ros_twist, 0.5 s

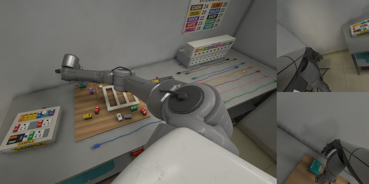R 851 -335 80, 0 0 -100, 85 -52 0, 74, tips 11 6 134, 26 96 135, 7 96 135, -11 43 71. L 406 563 309, 0 0 -100, -100 0 0, 104, tips 9 10 133, 25 -112 135, 6 -113 135, -11 -113 131. Base. Head -52 46. Camera 104 -62 642, 42 -55 -72, -79 -61 0

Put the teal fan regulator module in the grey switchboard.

right_twist: {linear: {x: -0.002, y: 0.001, z: -0.038}, angular: {x: 0.00, y: 0.00, z: 0.00}}
right_gripper: {position: 0.063}
right_thumb: {thumb_x: 0.002, thumb_y: 0.013, thumb_z: 0.000}
right_index: {index_x: 0.000, index_y: -0.014, index_z: 0.000}
right_middle: {middle_x: 0.000, middle_y: -0.014, middle_z: 0.000}
right_ring: {ring_x: 0.000, ring_y: 0.000, ring_z: 0.000}
left_twist: {linear: {x: 0.000, y: 0.000, z: 0.000}, angular: {x: 0.00, y: 0.00, z: 0.00}}
left_gripper: {position: 0.104}
left_thumb: {thumb_x: 0.000, thumb_y: 0.000, thumb_z: 0.000}
left_index: {index_x: 0.000, index_y: 0.000, index_z: 0.000}
left_middle: {middle_x: 0.000, middle_y: 0.000, middle_z: 0.000}
left_ring: {ring_x: 0.000, ring_y: 0.000, ring_z: 0.000}
cmd_vel: {linear: {x: 0.000, y: 0.000}, angular: {z: 0.000}}
head: {pan: 0.00, tilt: 0.00}
